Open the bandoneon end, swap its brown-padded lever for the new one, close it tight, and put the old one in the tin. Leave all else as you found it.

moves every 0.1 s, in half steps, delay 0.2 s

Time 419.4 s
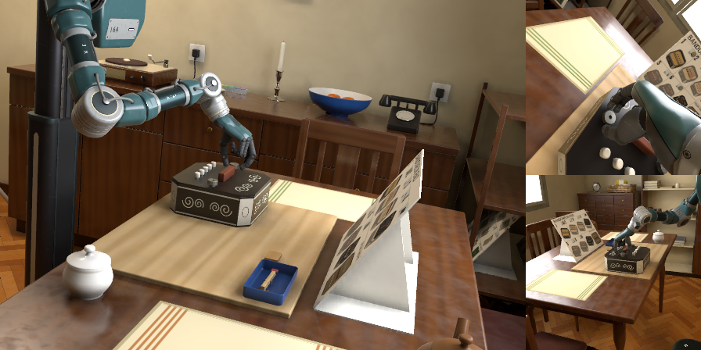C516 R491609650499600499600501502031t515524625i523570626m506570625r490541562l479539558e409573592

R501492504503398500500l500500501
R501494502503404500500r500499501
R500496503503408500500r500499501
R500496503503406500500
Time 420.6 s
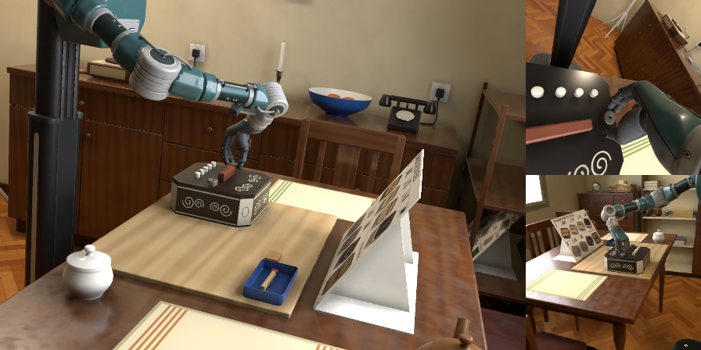C516 R491608651501600501428500569031t515524625i523569626m506570625r490540566l479539560e439547595

R497500503497392500500t500505500i500493500m500495500
R495500504498412501500t500500499i500493499m500495500
R496498501498444501500i500498499m500495500
R497498500m500495500
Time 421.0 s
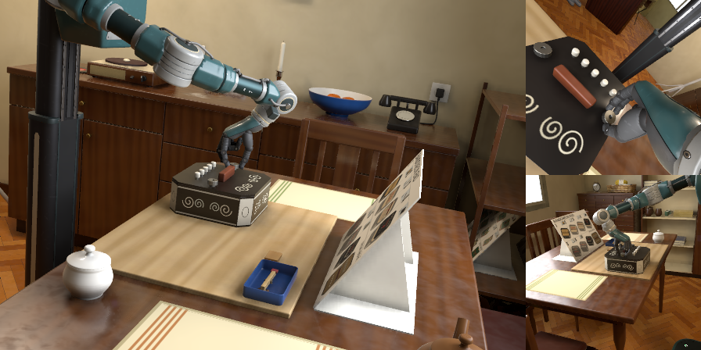C516 R490609651501600501400501494021t515527625i524563626m506564625r490540566l479539560e450541611

R500498500497496500500t500501500m500495500
R500500500497502500500m500495500
R498500501500526500500t500505499i500497499m500498499r500500499e499498496
R500500500500558500500t501512497i499493498m500495497r500500497l500500498
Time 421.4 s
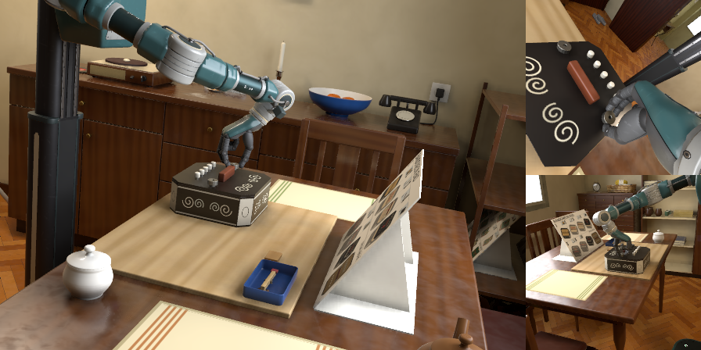C516 R490609651500600500403500477020t515526624i524563626m506559626r490540566l479539560e451539614

R500500500500588500500t502519494i499490497m499493495l501500497
R500500500500608500500t503518495m499491495r500500497
R500500500500618500500i498490497m499491496r500500497l501501497e454530421
R500500500502622499500t504517495r500500497
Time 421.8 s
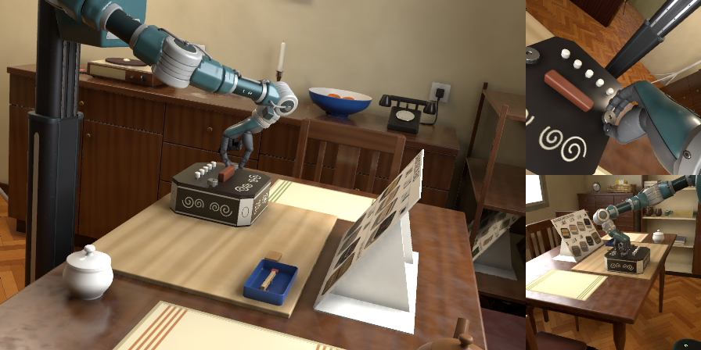C516 R490609651500600500403500525016t514529624i524561625m506558625r490540564l479539557e449541610

R499500498500624497500r500500497l500500498
R499500498502622499500r500500497l500500498e421528410
R499500498502616499500
R499500498502610499500r500501497l500501498
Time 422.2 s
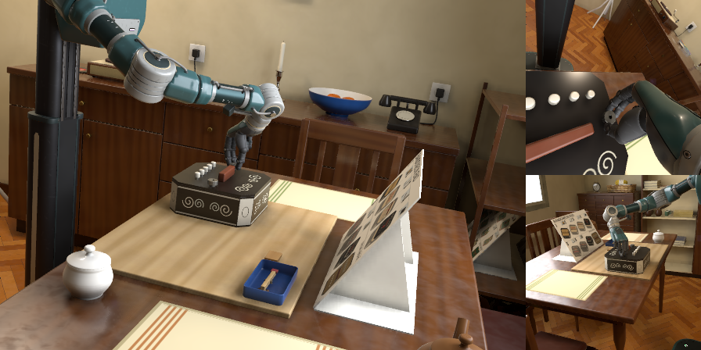C516 R491609651500600499459501591016t514529624i524561625m506558625r490540560l479540555e437548593

R496500498502604499500
R497500500502596499500e439524468
R496500501500592500500t504517495m500491496r499501499l500501499
R496498501500592500500
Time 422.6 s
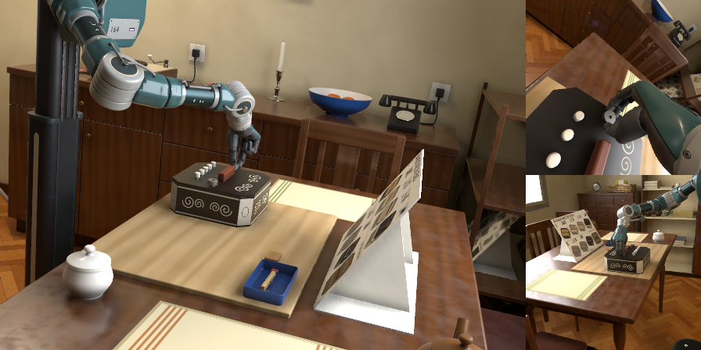C516 R492609650500600500536500593016t514529624i524562625m506558625r490541557l479541552e422552578

R496500501499592498500
R494500502499596498500i498489496r500501499
R494500502499608498500
R495500504499618498500
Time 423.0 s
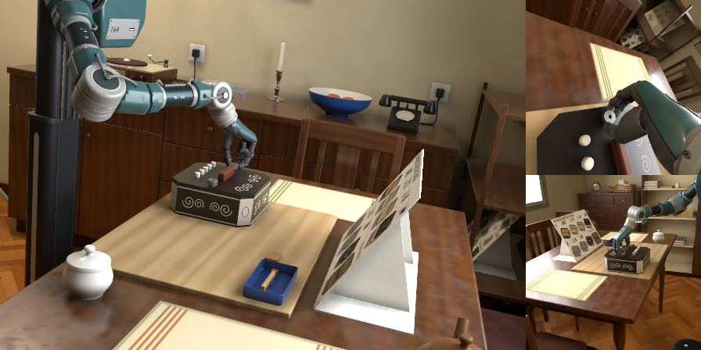C516 R491609650500600500586500551016t515529624i524562626m506558625r490542557l478542552e413559578

R495500504499622498500
R495500504499616498500t502511497i499493498m500494497
R497498503499602498500t501503500i500498500m500499500
R498498504499578498500t500499500i500501500m500501500e523520580
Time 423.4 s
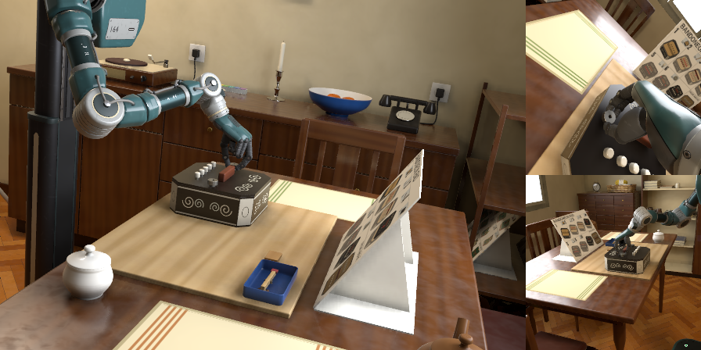C516 R491609649500600501595500469016t515529624i523562625m506558625r490542556l478542551e409574594

R498500504498542501500t500499500i500502500m500502500
R498500504498514501500t501499500i500502500m500502500
Rt501498500i500503500m500502500
Rt501495500i500506500m500508500r500499502l500499502
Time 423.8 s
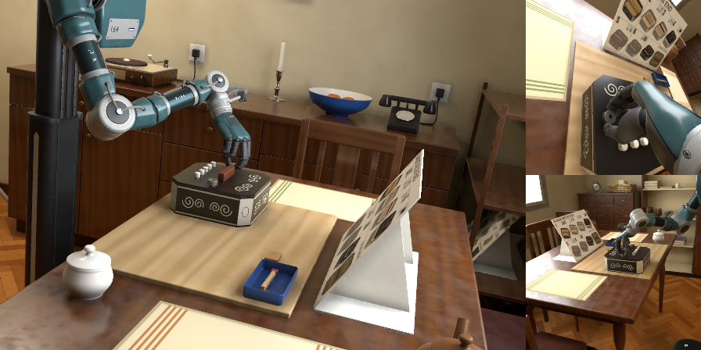C516 R491609650500600501571501430020t514527624i524563626m506561625r490542556l478542551e413580611

Rm500510499r500497503l500499504
Rt500499500i500503500m500507500r500498506l500499503
R500498500500490500500m500502500l501498503
R500498500500462500500r500500503l501498503
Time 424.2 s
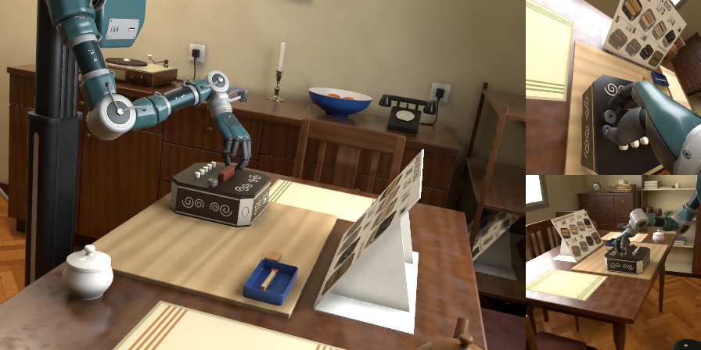C516 R491609650500600500571500430032t515522624i524569626m506569625r490540559l478541554e413580611

R498498501500430500500t500501500r500500502l501499503
R498498501500402500500r500500502e481464401
R500496503500386500500r500500502l500500502
R500492503500380500500r500500502
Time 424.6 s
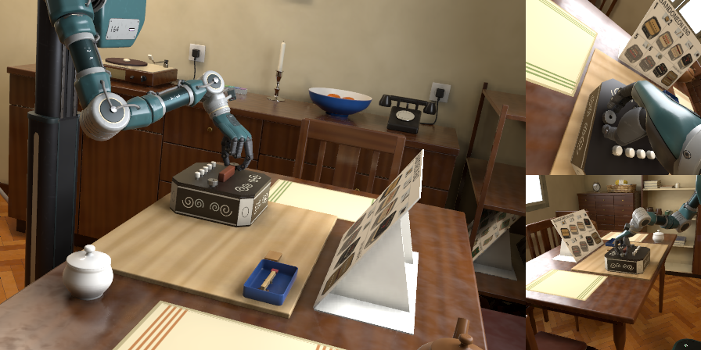C516 R491609650500600500591500459030t515524624i524569626m506570625r490540563l479539557e411578604

R500492506503382500500r500500502
R501492504503390500500
R501492502503400500500
R500494503503404500500
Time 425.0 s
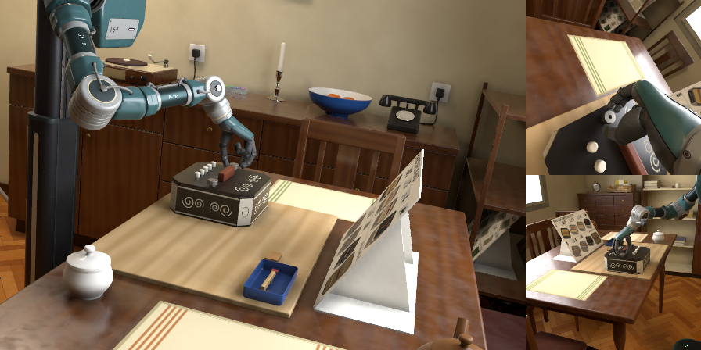C516 R491608650500600499590501543030t515524624i524569626m506570625r490540566l478539559e410566583

R500496503503406500500
R500496503501406502500
R498498504501402502500
R498500507501396502500
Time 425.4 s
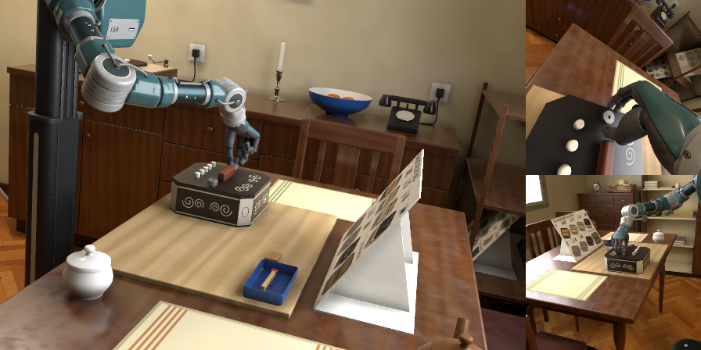C516 R491607650500600499541501591030t515524624i524569626m506570625r490540566l478539559e418553576

R498502507501390502500
R497502505501382502500
R497504505501378502500
R497504505498378501500t500501500i500498500m500498500
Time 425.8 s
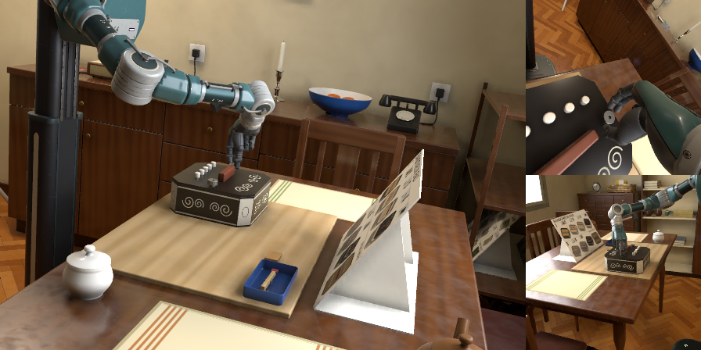C516 R491608650501600500465500594030t515524624i524569626m506570625r490540566l478539559e432549586

R495502504498380501500t500504500i500494500m500495500e564464595
R496500501498380501500
R497500500498392501500t500504500i500494500m500495500
R497500503497410500500t500499500i500494500m500495500
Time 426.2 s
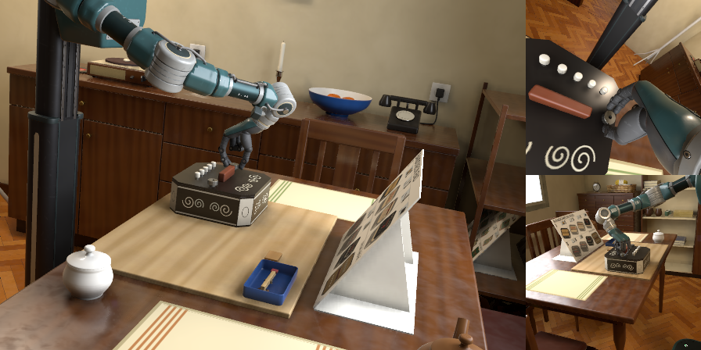C516 R491609651501600501405500531025t515526624i524566626m506566625r490540566l478539559e446543605

R496500501497444500500i500498500m500495500
Ri500499499m500495500
Rm500495500
R500498500498502501500m500495500
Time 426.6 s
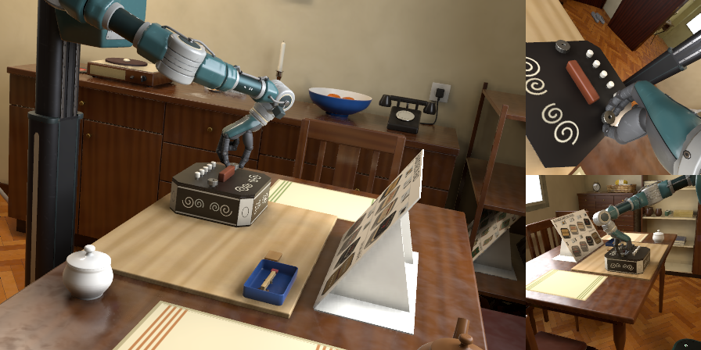C516 R490609651500600501403500478021t515526624i524562626m506560625r490540566l478539559e451539614

R500498503498526501500t500505499i499496499m500498498
R500500503499558498500t501512498i499493499m500496497r500501498l501501498e493506482
R500502500500588497500t501518495i499490497m500492495r500500497
R500500500502608499500t502518495i499490497l501501497
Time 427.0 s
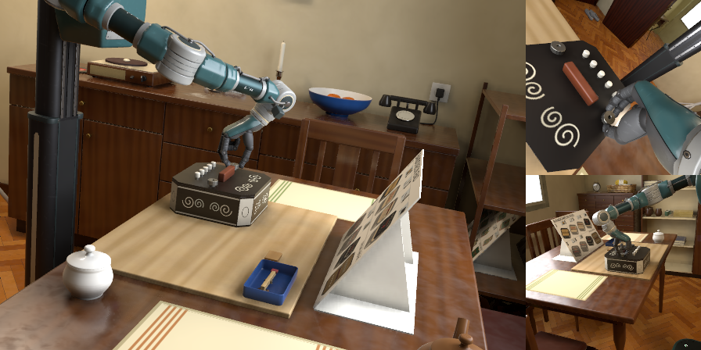C516 R490609651500600500400500490019t515527624i524562625m506559626r490540566l478539559e451540614

R500500500500620500500i498489497m499490496r500500497e454530421
R500500500500622500500t504517495r500500497l500500498
R500500500502622499500r500500497l500500498
R499500498502622499500r500500497l500500498e419530411
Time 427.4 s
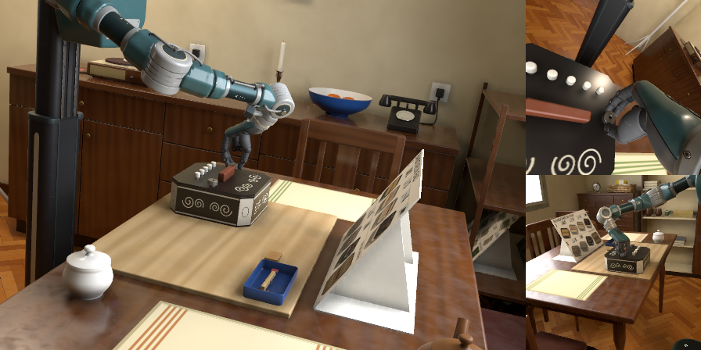C516 R491609651500600499423501564016t513529624i524561626m506559625r490540562l479540556e445544602

R499500498502616499500
R499502498502610499500t505518495i498489496r500501497l500501498
R497502500502604499500
R496500498500596497500e440522467
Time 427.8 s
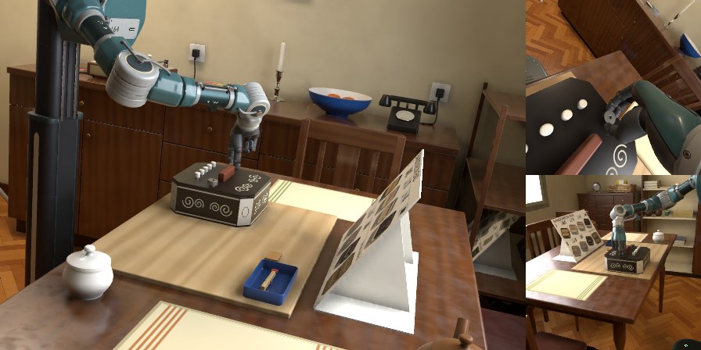C516 R491609651500600500499500600016t514529624i524561626m506558625r490540559l479540554e429550584

R496500498499590498500r500501499l500501498
R496500501500590500500
R496500501502592499500
R494500502499598498500m500491496r499501499
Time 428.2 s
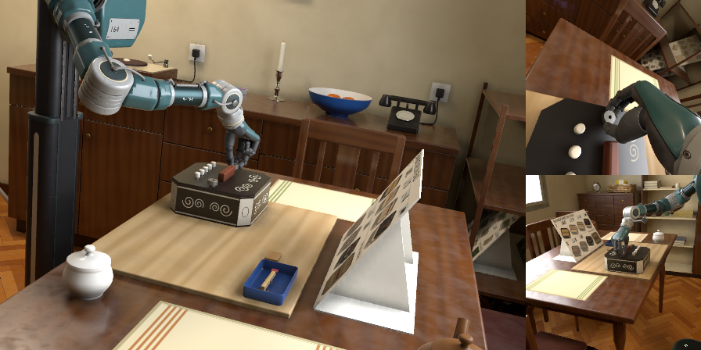C516 R492609650499600500564501577016t515529624i524561626m506558625r490541557l478541551e417555577

R495502504499608498500
R495502504499616498500
R495500504499620498500
R495500504497618500500t502511497i499492498m500494498r500501500
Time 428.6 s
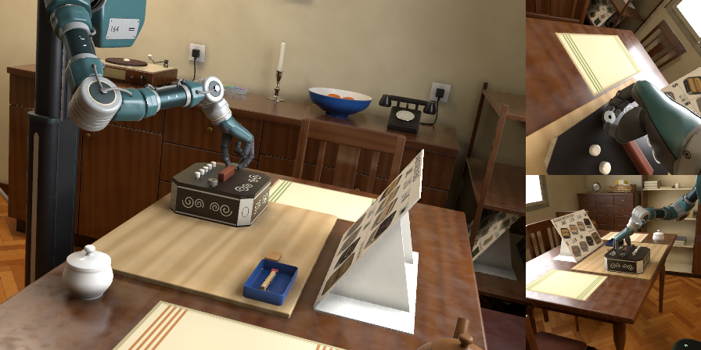C516 R491609650500600501599500512016t515529624i524561626m506558625r490542556l478542551e410567584

R495500504497602500500t500503499i500498499m500499499r500501500e523536601
R498500504497578500500t500499500i500501500m500501500r500499500
R498500504500542500500t501499500i500502500m500501500r500499500
R497500503500514500500t501499500i500503500m500502500
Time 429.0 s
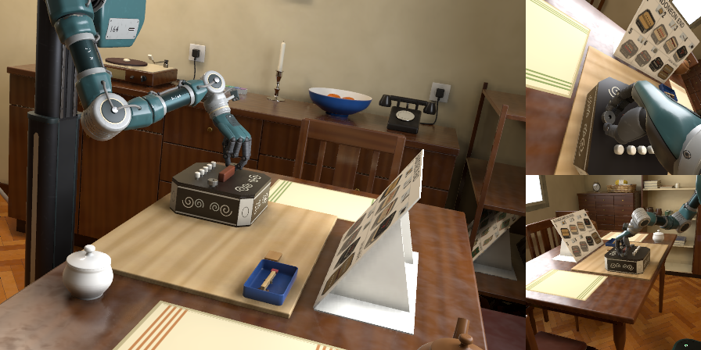C516 R491609649500600501579500438018t514528624i524561626m506559626r490543556l478542551e411578605

Rt501498500i500503500m500502500
R498500504498490501500t501494500i499507500m500509499r500499502l500499501
R500500503498462501500t501495500r500497503l501498505
R501498502500430500500t500498500i500504500r500499506l500499504e486478425
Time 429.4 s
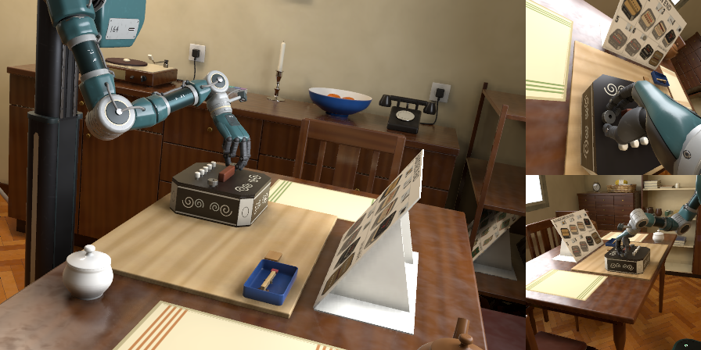C516 R491609650500600501572500430023t514526624i524565626m506562626r490542556l478542551e413580611

R500496500500402500500t500502500m500502500l501498504
R498494501500386500500r500500503l500499504
R500492503500380500500r500500502l501499504e495434395
R501492504503382500500r500500502e511422407
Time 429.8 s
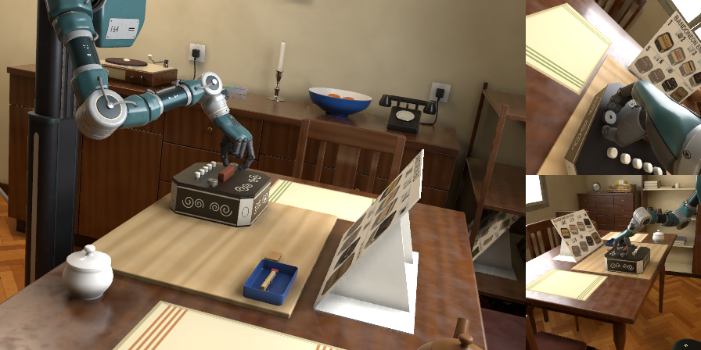C516 R491609650499600499598501480032t515523624i524570626m506570625r490540562l478539556e410576598

R500492503503392500500r500500502
R500492503503402500500r500500502l500500501
R500494503503408500500r500500502
R500496503503408500500
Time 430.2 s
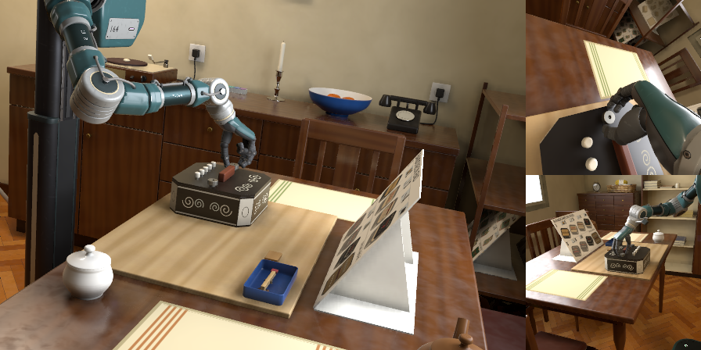C516 R491608650500600499581501558031t515524624i524570626m506570625r490540564l479539559e412561579

R500496503503406500500
R500498503501402502500
R500498506500396500500
R498500507501390502500
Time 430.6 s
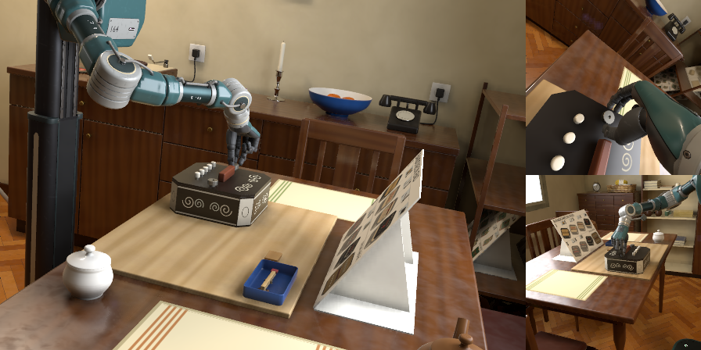C516 R491607650500600500526500597031t515524624i524570626m506570625r490540566l479539560e421551577

R497502505501384502500
R497504505501380502500
R495504504498378501500i500497499m500499500
R495502504498378501500t500504500i500493499m500495500
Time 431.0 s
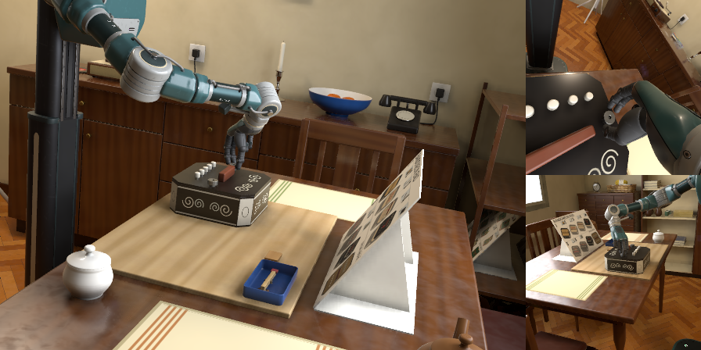C516 R491608650501600501447500585031t515524624i524570626m506570625r490540566l479539560e435547590

R497500503498378501500i500494500e552466590
R497500503498392501500t500504500m500495500
R496498501497410500500t500499500i500496500m500495500
R497500500497440500500i500494500m500495500
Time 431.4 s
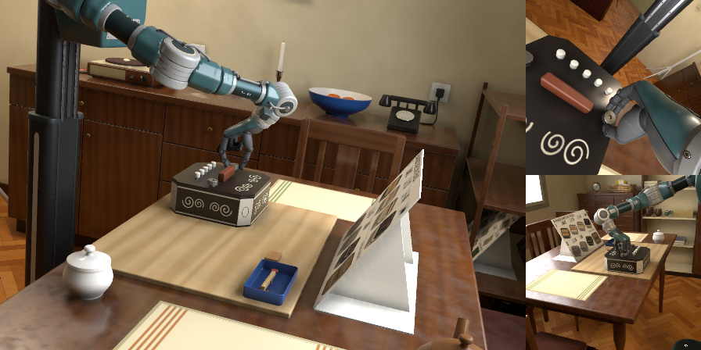C516 R491609651500600501401500512023t515526624i524564625m506565625r490540566l479539560e448542608

Ri500496500m500495500
Ri499500500m500495500
R500498500i499500499m500495500
Rt500503500i499495499m500499500
